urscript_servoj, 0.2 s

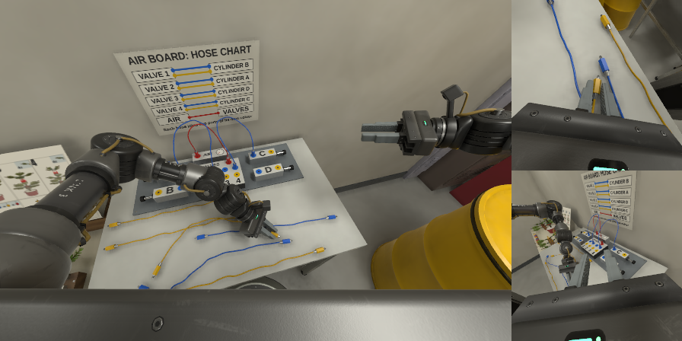R joints 80 82 -81 120 -20 30 78, 479 -282 345, 33 90 -28, 94 -34 -1, 28. L joints 71 17 -115 107 -25 -3 57, 332 -59 16, -25 -66 -71, -93 36 0, 14. Torso joints 781. Base. Head 0 53. Camera 125 0 649, 61 0 -80, 0 -100 0
servoj([1.3900, 1.4363, -1.4213, 2.0929, -0.3446, 0.5300, 1.3581]) # right
rq_move(191) # right
servoj([1.2479, 0.2910, -2.0078, 1.8651, -0.4281, -0.0598, 0.9914]) # left
rq_move(224) # left
set_torso([0.781])
set_base([0.000, 0.000, 0.0000])
set_head([0.0017, 0.9192])

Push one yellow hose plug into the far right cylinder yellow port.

servoj([1.2747, 0.2912, -1.9903, 1.9025, -0.4475, -0.0715, 1.0294]) # left
rq_move(255) # left
set_base([0.000, 0.000, 0.0003])
